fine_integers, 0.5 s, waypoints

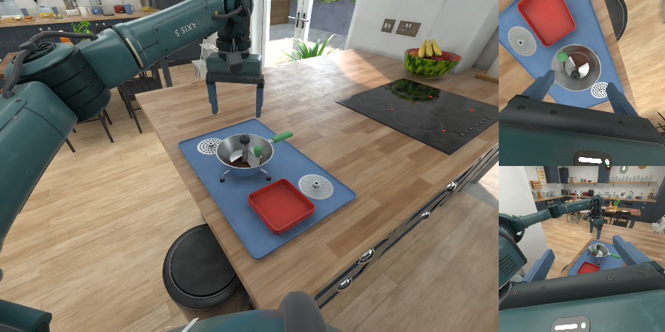R 360 -237 436, 31 94 -13, 93 -28 23, 110. L 581 144 242, 1 0 -100, -4 100 0, 97. Base. Head 11 41. Camera 111 17 486, 74 15 -66, 20 -98 0
35957,-23736,43633,-14532,-13290,-15126,11000,58130,14377,24195,-603,31355,15,9674,0,0,0,1997,7200

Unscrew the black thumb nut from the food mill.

35982,-23749,43599,-14532,-13287,-15122,11000,61939,13580,19582,4349,31084,-7,6024,1,-18,0,1996,7190
